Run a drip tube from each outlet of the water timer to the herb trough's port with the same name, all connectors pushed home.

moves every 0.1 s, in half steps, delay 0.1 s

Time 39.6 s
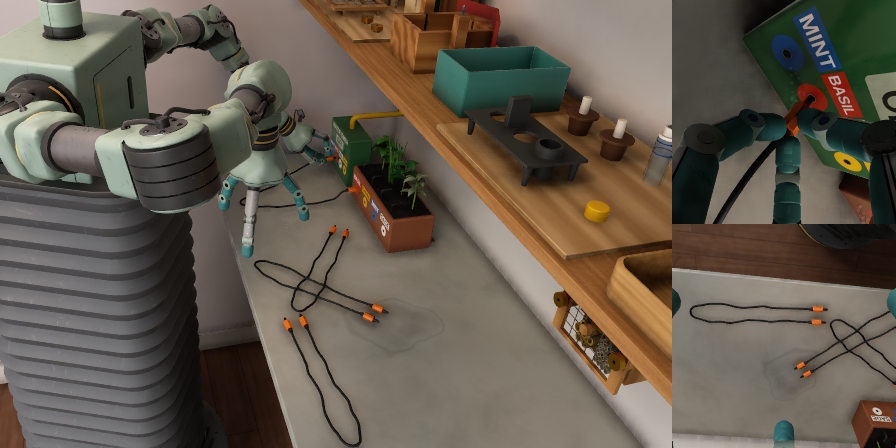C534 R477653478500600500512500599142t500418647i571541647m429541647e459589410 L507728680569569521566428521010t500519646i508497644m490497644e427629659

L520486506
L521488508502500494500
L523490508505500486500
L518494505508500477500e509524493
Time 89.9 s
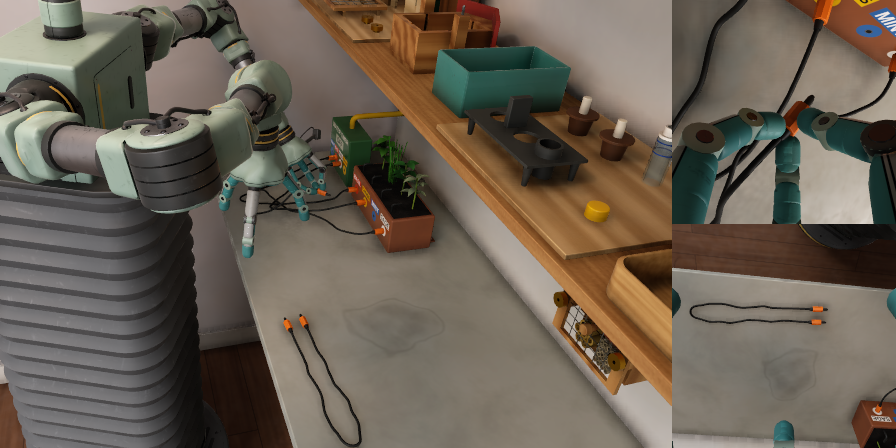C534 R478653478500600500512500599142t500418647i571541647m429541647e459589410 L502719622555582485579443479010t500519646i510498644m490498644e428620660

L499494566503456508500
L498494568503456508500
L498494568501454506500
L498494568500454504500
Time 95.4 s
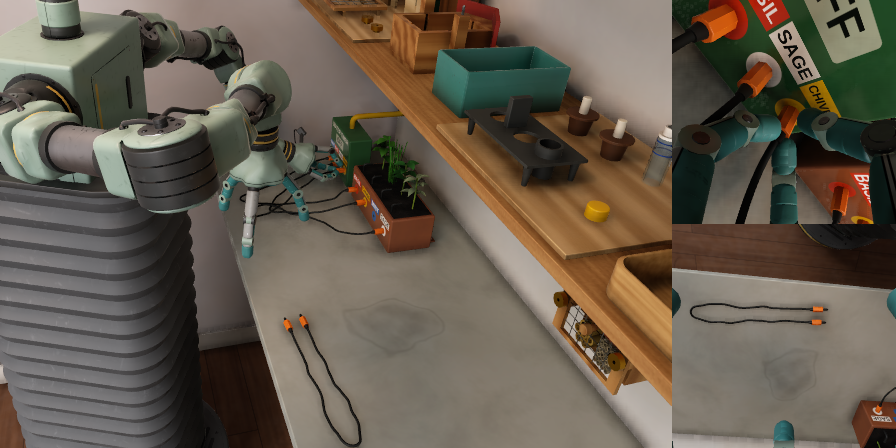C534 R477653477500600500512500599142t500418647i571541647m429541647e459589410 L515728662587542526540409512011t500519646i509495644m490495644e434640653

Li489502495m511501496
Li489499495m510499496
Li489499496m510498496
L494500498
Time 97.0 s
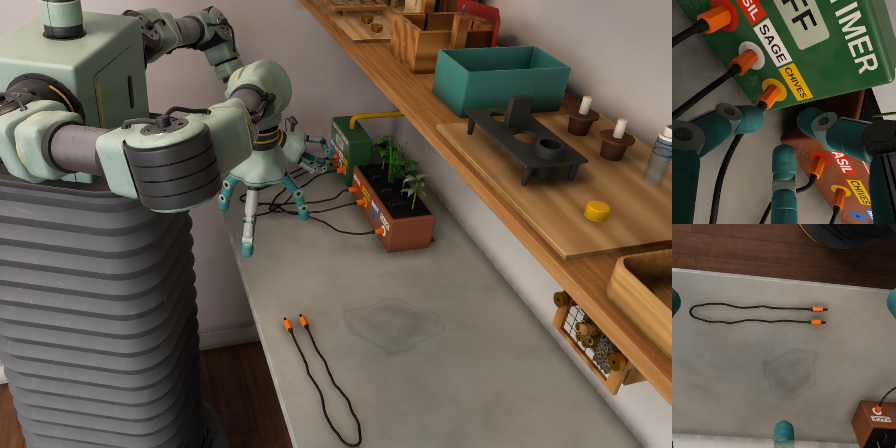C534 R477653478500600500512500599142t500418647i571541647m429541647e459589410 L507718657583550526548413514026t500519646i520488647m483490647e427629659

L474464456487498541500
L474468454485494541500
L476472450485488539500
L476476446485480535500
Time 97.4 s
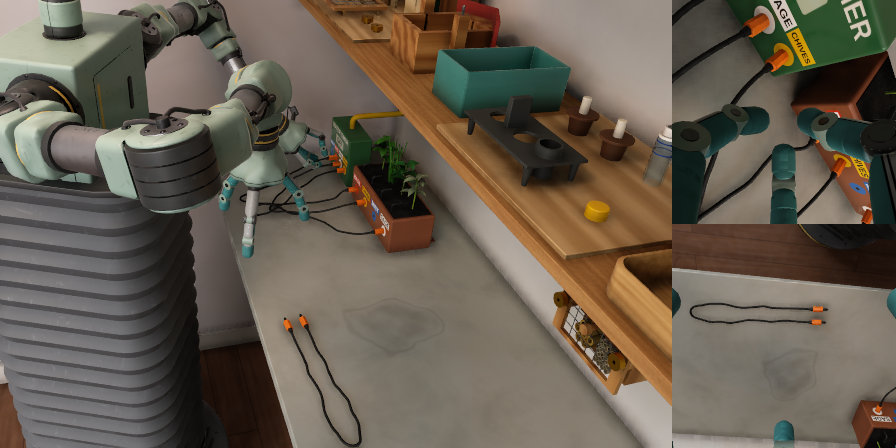C534 R478653478500600500512500599142t500418647i571541647m429541647e459589410 L502712650567571523567429523023t500519646i517490647m483490647e421620661

L479480444488472529500
L481486440490464521500
L483490440495458514500
L487494439498456506500
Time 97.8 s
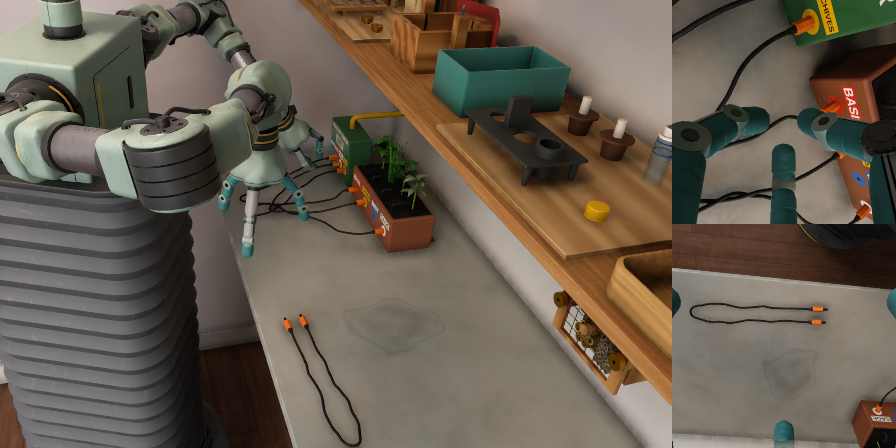C534 R477653478500600500512500599142t500418647i571541647m429541647e459589410 L498709639548583529571444543023t500519646i517490647m483490647e426621660

L489494441500456502500
L491496441502456500500
L493496439502456498500e580538460
L495496439504454496500
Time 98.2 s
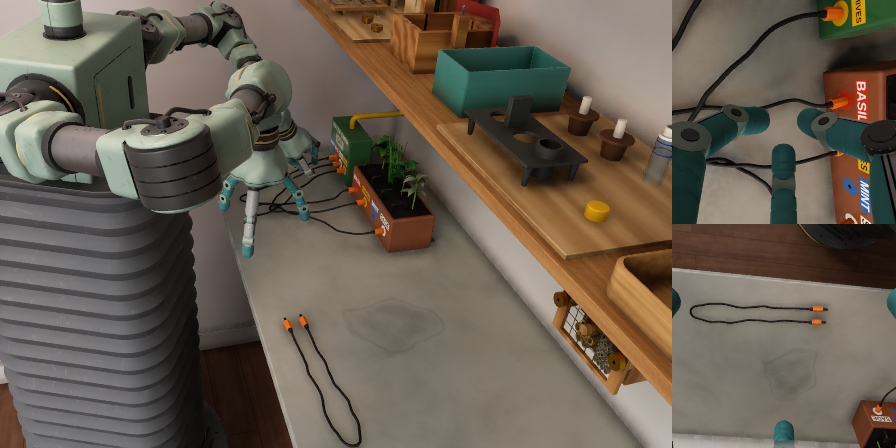C534 R478653478500600500512500599142t500418647i571541647m429541647e459589410 L497709630539583539559444559023t500519646i517490647m483490647e434626657

L495496439506454497500
L495496439506454497500
L497496440508456497500
L497496440508456497500
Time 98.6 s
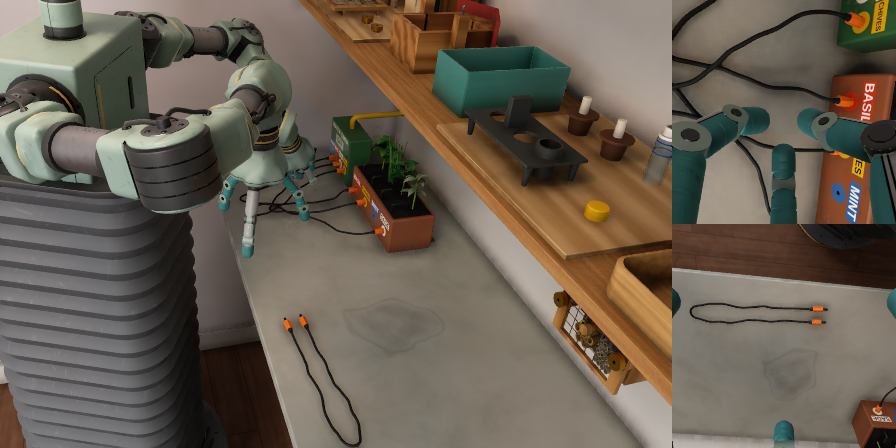C534 R478653478500600500512500599142t500418647i571541647m429541647e459589410 L496709619528581551540442571023t500519646i517490647m483490647e449632648

L497498440508456497500
L499498440508456497500
L501498440508456497500
L501496440510456499500
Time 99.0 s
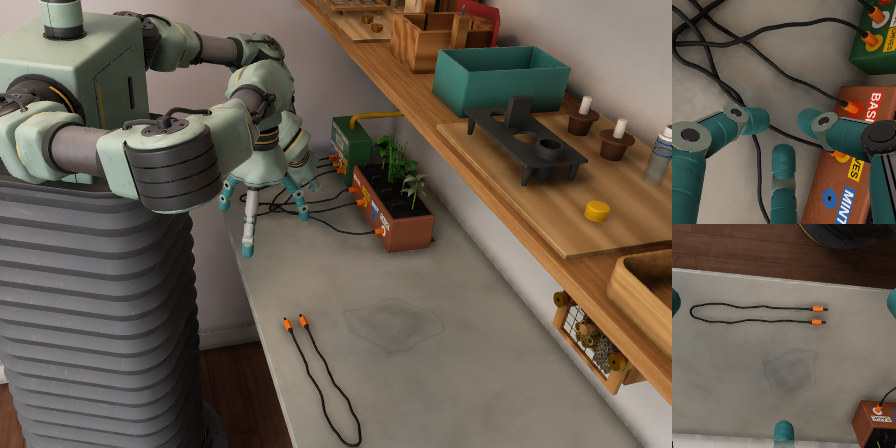C534 R478653478500600500512500599142t500418647i571541647m429541647e459589410 L496709609515578561519437576023t500519646i517490647m483490647e463637636

L501496440510454499500
L501498440510454499500
L503502440508456499500
L503504442508456501500
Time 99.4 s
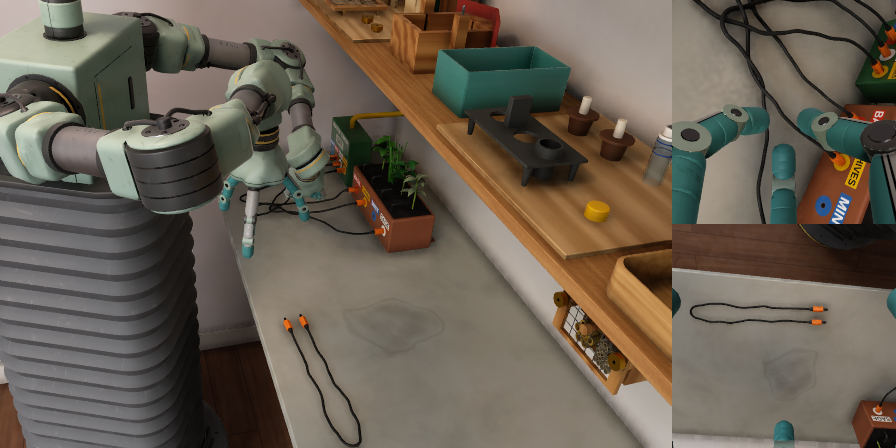C534 R478653477500600500512500599142t500418647i571541647m429541647e459589410 L496709599497574567497433574023t500519646i517490647m483490647e476635621

L505508442508456503500
L507512444510456503500
L508516447510456503500
L508520449508456503500
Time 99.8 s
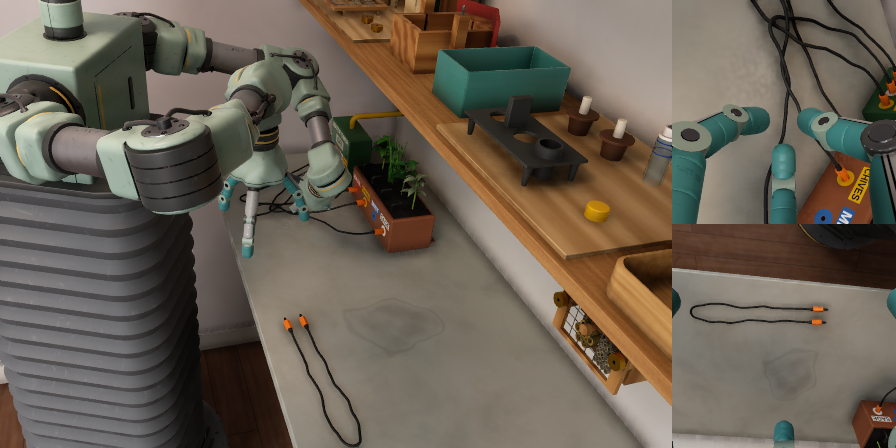C534 R477653477500600500512500599142t500418647i571541647m429541647e459589410 L497711589478570568479428567023t500519646i517490647m483490647e484634606

L508524451508456503500
L510528453508456503500e508538422
L510530455508458505500
L512530455506458504500
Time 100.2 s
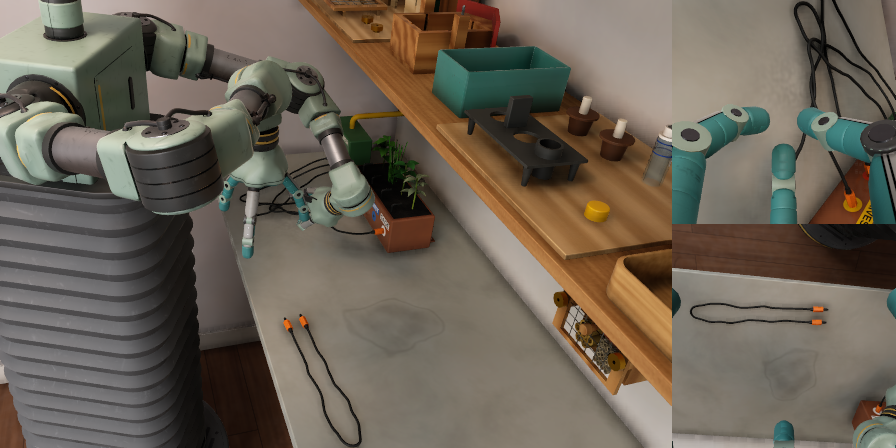C534 R478653477500600500512500599142t500418647i571541647m429541647e459589410 L498716580458566563464424555023t500519646i517490647m483490647e488638592

L509528459506460504500
L506518472504472502500
hold
hold
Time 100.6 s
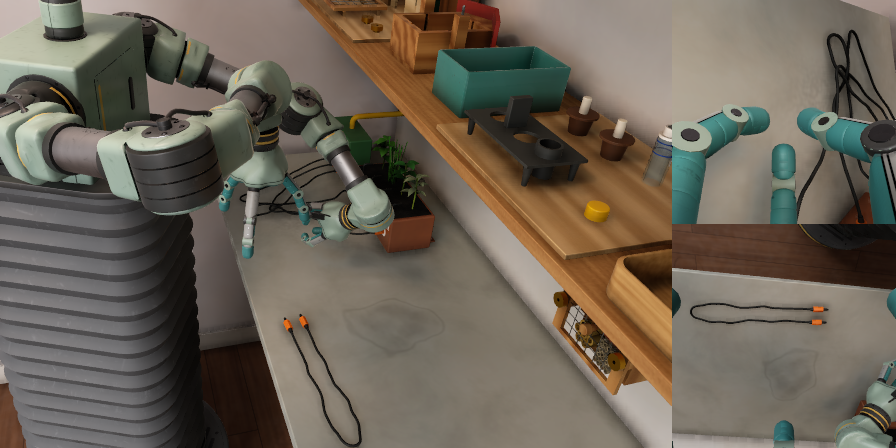C534 R478653477500600500512500599142t500418647i571541647m429541647e459589410 L500721573443562554455422543023t500519646i517490647m483490647e488644579

hold
hold
hold
hold
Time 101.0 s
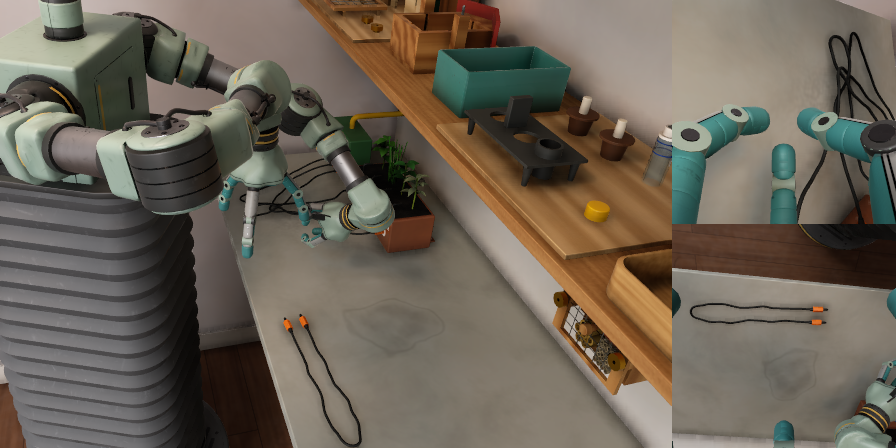C534 R477653477500600500512500599142t500418647i571541647m429541647e459589410 L500721573443562554455422543023t500519646i517490647m483490647e488645579

L496498504
hold
hold
hold
B500499499
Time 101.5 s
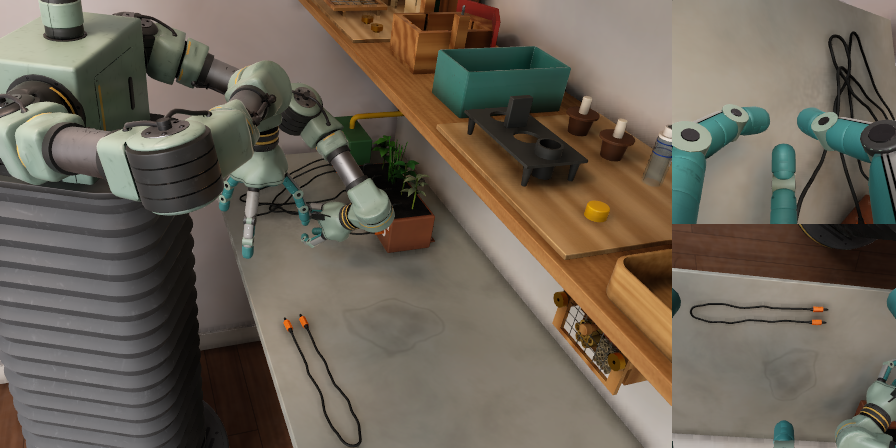C534 R478653477500600500512500599142t500418647i571541647m429541647e459589410 L500721573443562554455422543023t500519646i517490647m483490647e487645579

B501496491
B501489477
B502480461
B503472447
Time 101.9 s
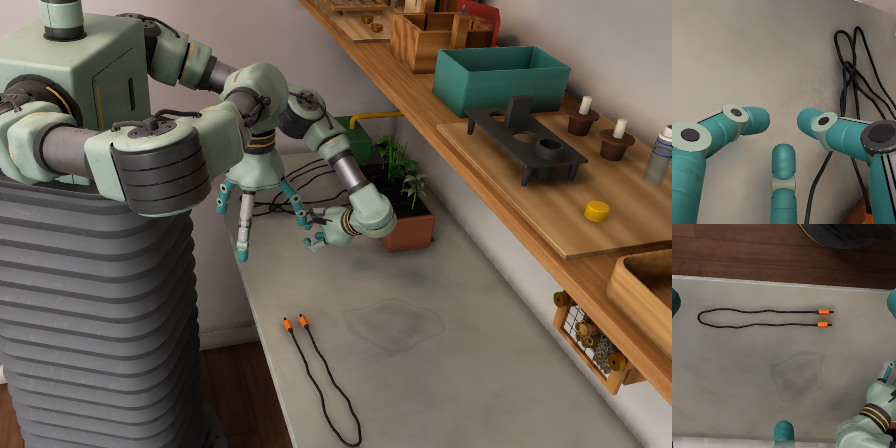C534 R476652472499600499516501599142t500418647i571541647m429541647e456589406 L502721566446563556457422545023t500519646i517490647m483490647e489645574

B503467436
B503464430
B503463429
B503465433
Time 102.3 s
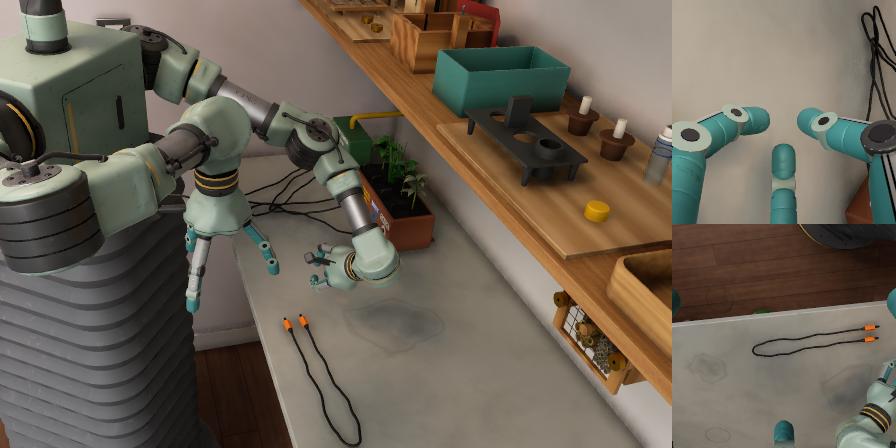C534 R464653439500600501535500594142t500418647i571541647m429541647e433589382 L507721527457562566466422552023t500519646i517490647m483490647e496644541

B502470440
B502476450
B501482464
B501490482
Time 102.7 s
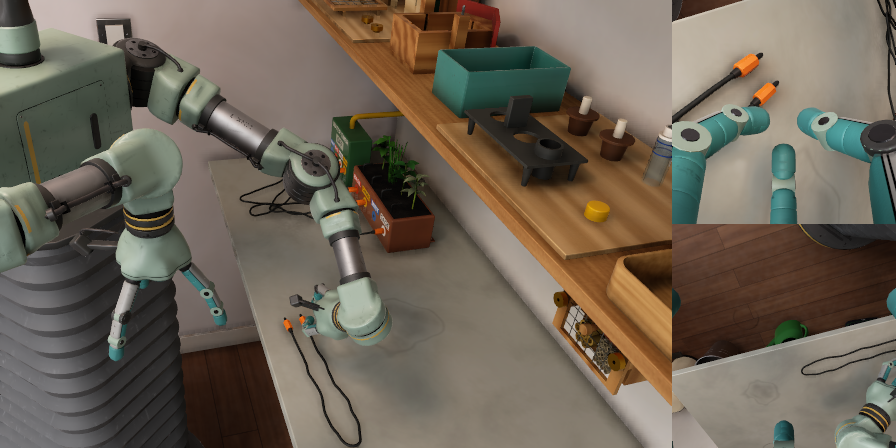C534 R448653416500600501550499587142t500418647i571541647m429541647e407589363 L506721495469562572475422557023t500519646i517490647m483490647e498644509

hold
hold
hold
hold
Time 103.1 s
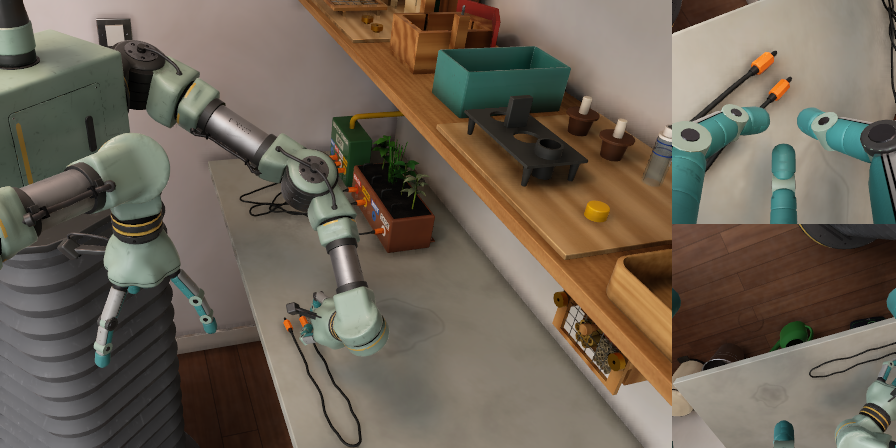C534 R447653414500600500551500586142t500418647i571541647m429541647e403589360 L506721492470562572476422558023t500519646i517490647m483490647e497645503

hold
hold
hold
hold
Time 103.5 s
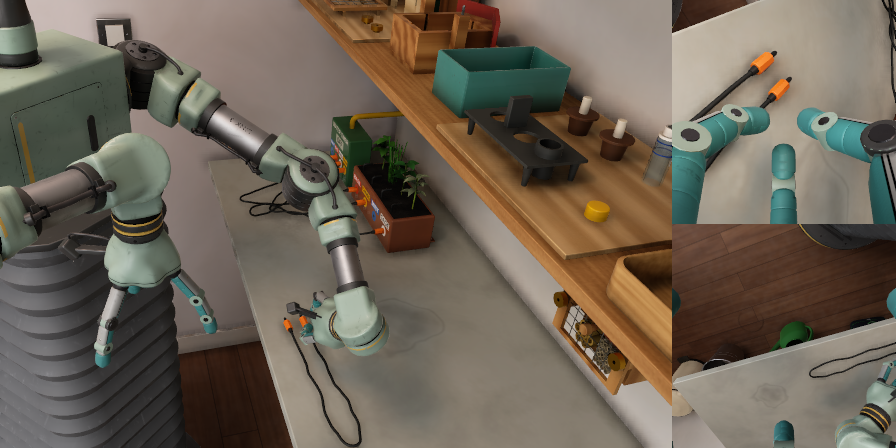C534 R446653413500600500551500586142t500418647i571541647m429541647e402589360 L506721492470562572476422558023t500519646i517490647m483490647e497645503

hold
L498500506
L493508517
L485520533
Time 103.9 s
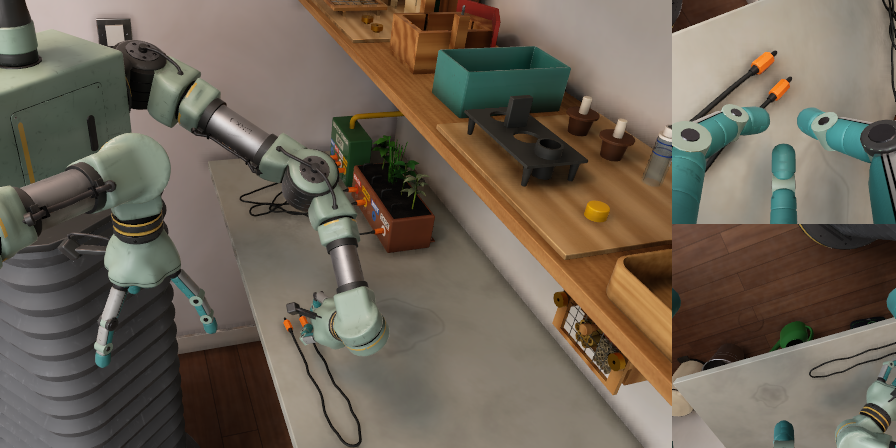C534 R447653414500600500551500586142t500418647i571541647m429541647e402589359 L506721492470562572476422558023t500519646i517490647m483490647e497645503

L480532552
L477542562500502500500
L479550558
L482552545
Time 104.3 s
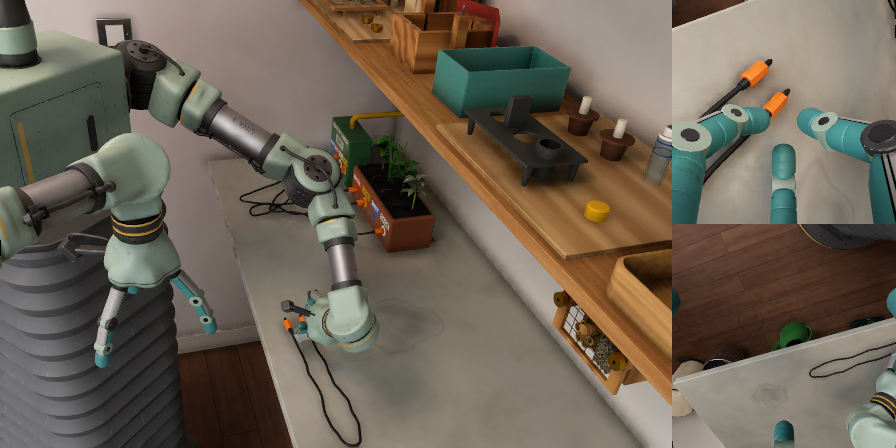C534 R447653414500600500551500586142t500418647i571541647m429541647e402589360 L502729502471562573477422558023t500519646i517490647m483490647e498649512

L488548527
L493538515
L496522506
hold
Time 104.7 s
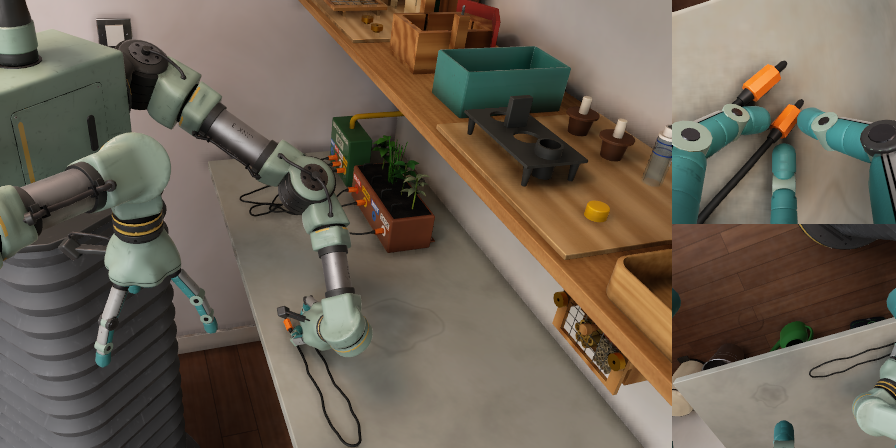C534 R447653414500600500551500586142t500418647i571541647m429541647e402589360 L501736505470562572477422558022t500519646i517492647m484492646e496654513

Li499497500
hold
Li500495500m500495500
Li500494501m500494501
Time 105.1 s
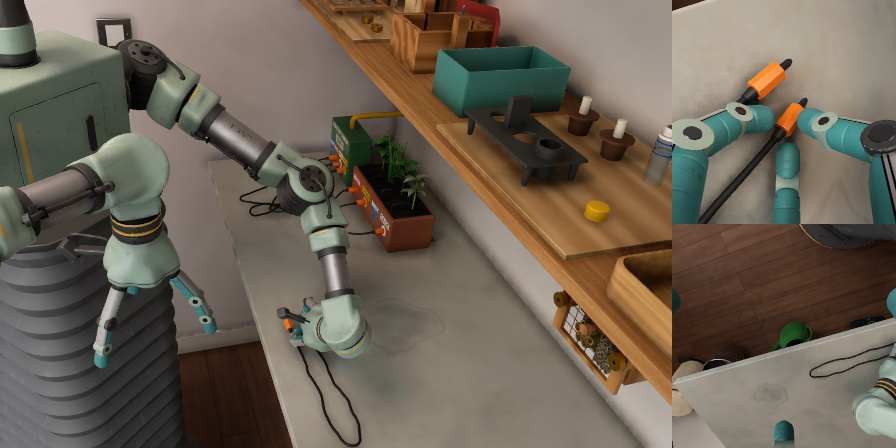C534 R446653413500600500551500586142t500418647i571541647m429541647e402589360 L501736505471562572477422558021t500519646i517494646m483494646e495654513

hold
Li484506495m513504499
Li481507492m519507492
Li483506492
hold
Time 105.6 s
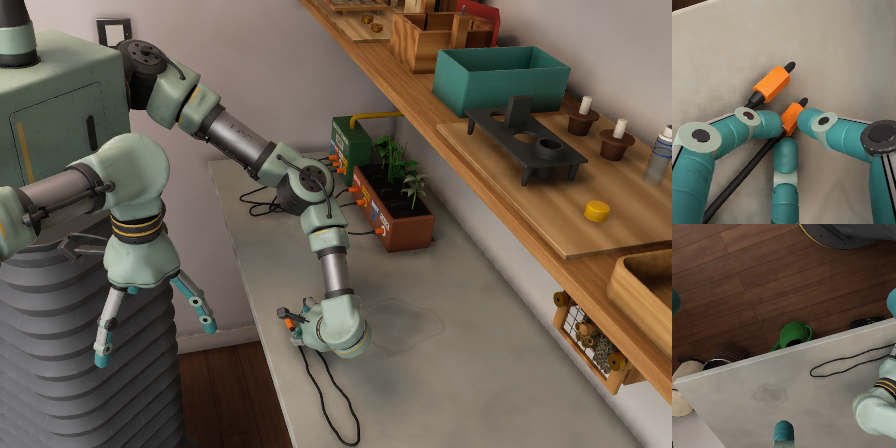C534 R446653414500600500551500586142t500418647i571541647m429541647e402589360 L501737505470562572477422558010t500519646i509498644m490496645e495655513

Li490500495m511502494
hold
hold
hold
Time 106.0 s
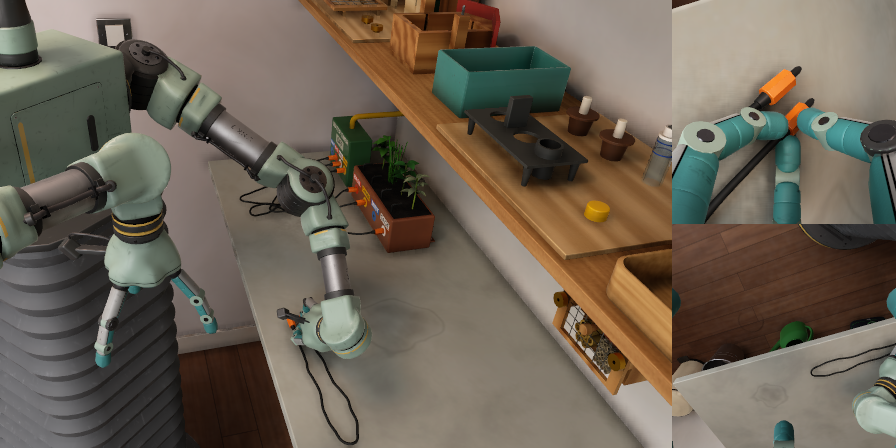C534 R447653414500600500551500586142t500418647i571541647m429541647e402589360 L501737506470562572477422558009t500519646i509500643m491498644e495655513

hold
hold
hold
hold
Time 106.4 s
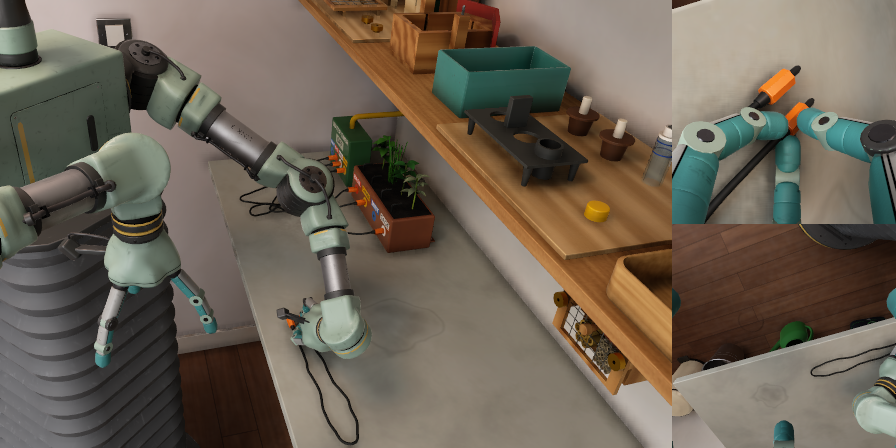C534 R447653414500600500551500586142t500418647i571541647m429541647e402589360 L501737506471562573477422558009t500519646i509500643m491498644e495655513

hold
L501480512500504500500
L502462524500510500500
L505440541498522500500
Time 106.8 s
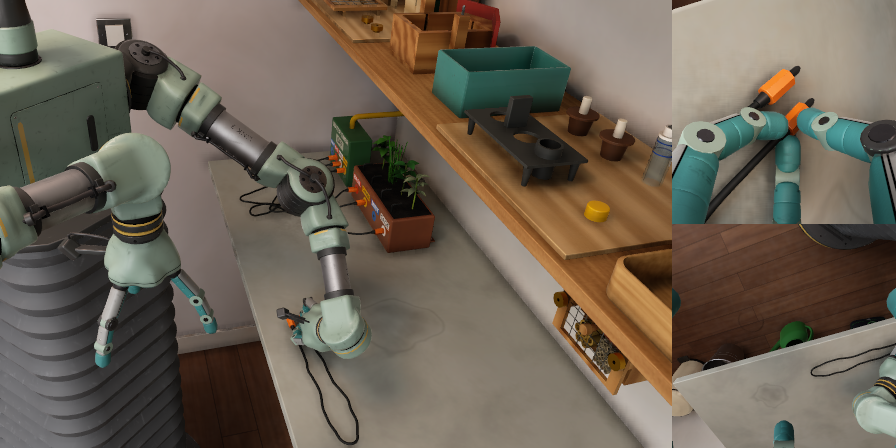C534 R447653414500600500551500586142t500418647i571541647m429541647e402589360 L501735507471562573478422558009t500519646i509499643m491498644e497653515

L504432550498534500500
L505434561498542500500
L506444569498544498500
L509460579498544500500
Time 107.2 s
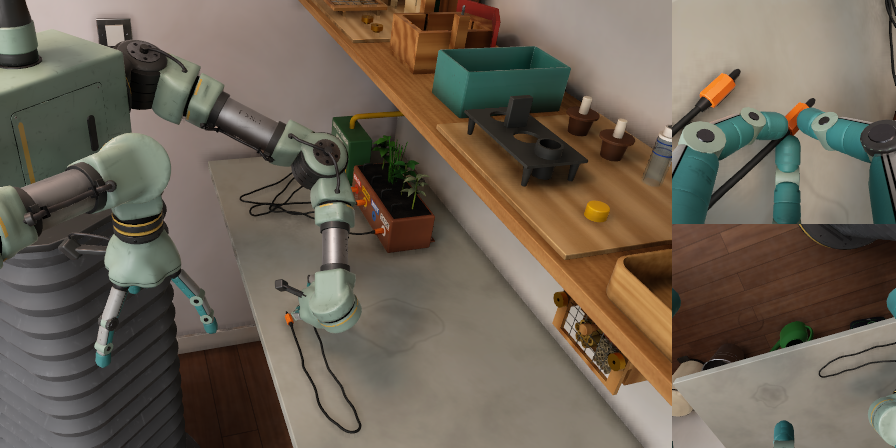C534 R447653414500600500551500586142t500418647i571541647m429541647e402589360 L502726514485563576488423562009t500519646i509499643m491498644e502645524

L511474585498544500500e503486589
L513488589498544500500
L512494591498544500500
L512496593498546500500
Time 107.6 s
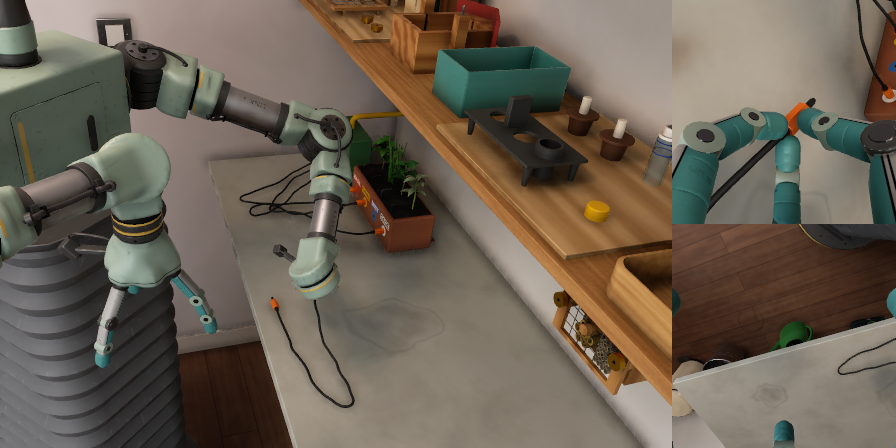C534 R447653414500600500551500586142t500418647i571541647m429541647e402589360 L505721529506565576505424564009t500519646i509499643m491498644e503640541

L512494593500546502500
L512496593500546502500
L514494594498544500500
L512496593498544500500
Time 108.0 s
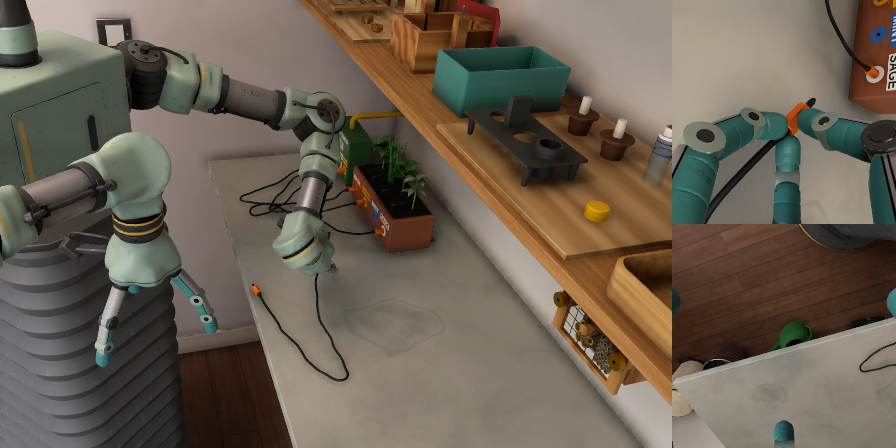C534 R447653414500600500551500586142t500418647i571541647m429541647e402589360 L509720545527566571524425561009t500519646i509499643m491498644e499640560

L514494596498544500500
L514494596498546500500
L516494596498546500500
L516494596498546502500
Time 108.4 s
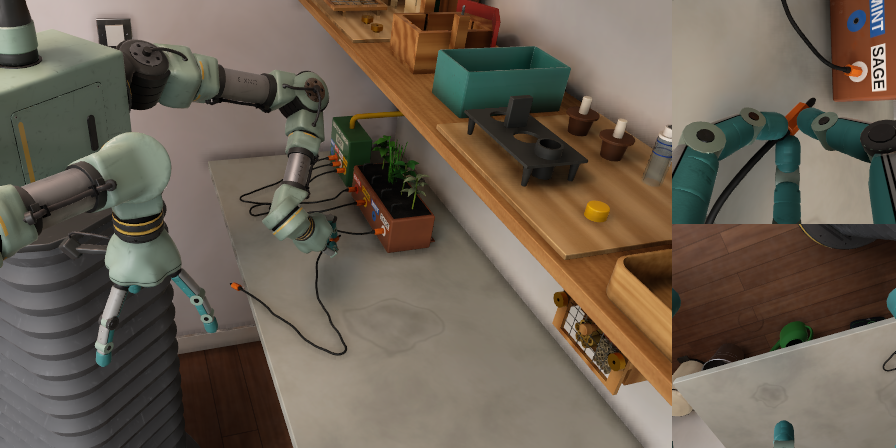C534 R447653414500600500551500586142t500418647i571541647m429541647e402589360 L512720562544567560540425553009t500519646i509499643m491498644e489636581

L516494596498546502500
L518492596498546502500
L518494596498546500500
L522496594498548500500
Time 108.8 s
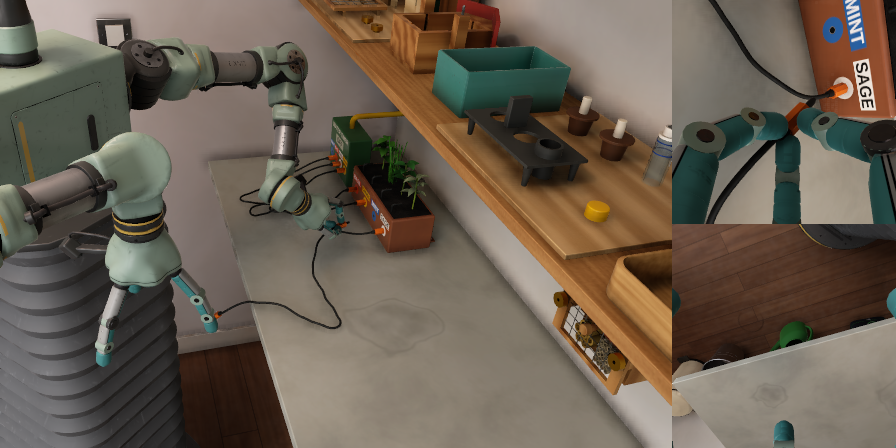C534 R447653414500600500551500586142t500418647i571541647m429541647e402589360 L516720579558568545554427541009t500519646i509499643m491498644e476626598

L524504592500546502500
L531518581500540502500
L539532565500530502500
L539538541498518500500
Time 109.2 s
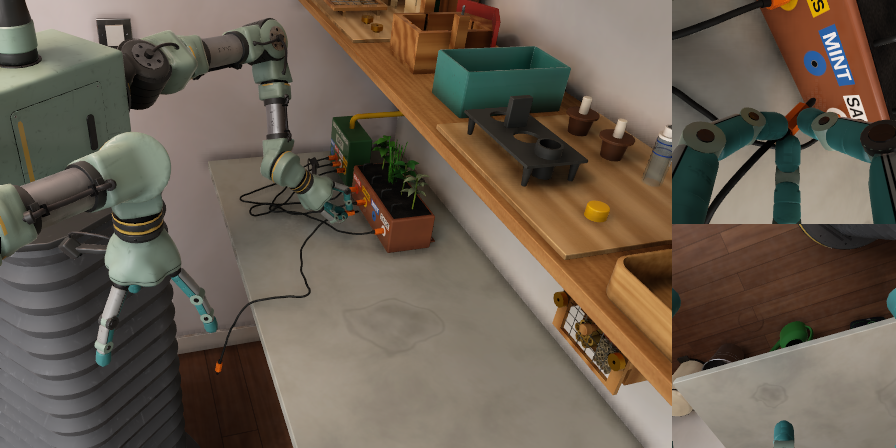C534 R447653414500600500551500586142t500418647i571541647m429541647e402589360 L521721595567569528564427525009t500519646i509499643m491498644e466618608

L534534523
L519522508
L508508503
hold
